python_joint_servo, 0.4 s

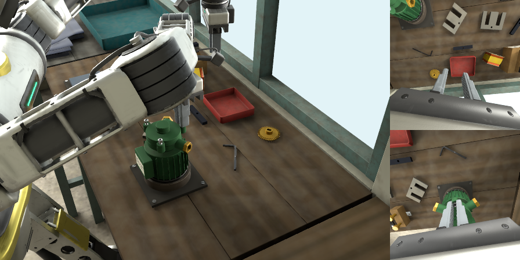R joints 111 -10 -105 81 -66 76 59, 368 124 157, 0 0 -100, 43 -90 0, 9. L joints 121 54 -116 89 108 -90 31, 474 321 216, 0 0 -100, 0 100 0, 34. Torso joints 374. Base. Camera 326 -605 679, 8 79 -60, 99 -12 -3
right.servo_j([1.942, -0.167, -1.840, 1.409, -1.144, 1.327, 1.031])
right.gripper.move(0.009)
left.servo_j([2.111, 0.943, -2.026, 1.549, 1.881, -1.576, 0.539])
left.gripper.move(0.034)
torso.move(0.374)
base.move(0.000, 0.000, 0.000)

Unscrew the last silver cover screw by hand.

right.servo_j([1.854, -0.143, -1.746, 1.412, -1.253, 1.407, 0.097])
right.gripper.move(0.000)
